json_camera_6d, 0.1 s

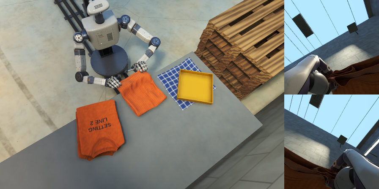R -165 -70 1273, 65 50 -58, -24 -58 -78, 4, tips 15 28 124, 22 46 124, 3 48 126, -13 47 122, -28 49 109. L 3 -176 1323, 41 64 -65, 10 67 73, 3, tips 16 -33 126, 23 -52 126, 3 -52 127, -13 -48 122, -28 -49 109. Base. Camera 2006, 2 -40 -91
{"right": {"position": [-0.165, -0.070, 1.273], "rotation": [0.721, -0.642, 0.259, -0.241, -0.583, -0.776], "gripper": 0.004, "thumb": [0.015, 0.028, 0.124], "index": [0.022, 0.046, 0.124], "middle": [0.003, 0.048, 0.126], "ring": [-0.013, 0.047, 0.122], "little": [-0.028, 0.049, 0.109]}, "left": {"position": [0.003, -0.176, 1.323], "rotation": [-0.906, 0.366, -0.214, 0.100, 0.673, 0.733], "gripper": 0.003, "thumb": [0.016, -0.033, 0.126], "index": [0.023, -0.052, 0.126], "middle": [0.003, -0.052, 0.127], "ring": [-0.013, -0.048, 0.122], "little": [-0.028, -0.049, 0.109]}, "base": [0.000, 0.000, 0.000]}

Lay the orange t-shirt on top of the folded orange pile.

{"right": {"position": [-0.164, -0.076, 1.256], "rotation": [0.724, -0.643, 0.250, -0.179, -0.525, -0.832], "gripper": 0.000, "thumb": [0.017, 0.051, 0.117], "index": [0.020, 0.037, 0.119], "middle": [0.004, 0.042, 0.122], "ring": [-0.013, 0.047, 0.122], "little": [-0.028, 0.049, 0.109]}, "left": {"position": [0.005, -0.182, 1.305], "rotation": [-0.904, 0.367, -0.220, 0.053, 0.607, 0.793], "gripper": 0.000, "thumb": [0.017, -0.060, 0.115], "index": [0.020, -0.037, 0.120], "middle": [0.004, -0.043, 0.122], "ring": [-0.013, -0.048, 0.121], "little": [-0.028, -0.049, 0.109]}, "base": [0.000, 0.000, 0.000]}
